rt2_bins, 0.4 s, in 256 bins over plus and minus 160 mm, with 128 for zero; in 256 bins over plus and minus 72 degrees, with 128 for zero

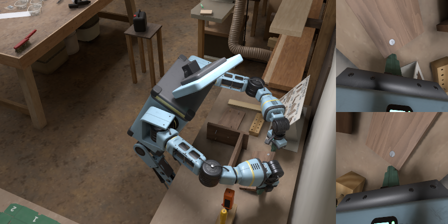R 589 -193 837, -20 -1 -98, 75 65 -16, 0. L 586 112 838, -3 1 -100, -77 64 3, 0. Base. Camera 671 -1236 2312, -36 64 -68, 89 45 -5

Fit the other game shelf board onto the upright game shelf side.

0 109 127 153 127 141 128 255 107 128 153 129 125 128 255 128 128 128
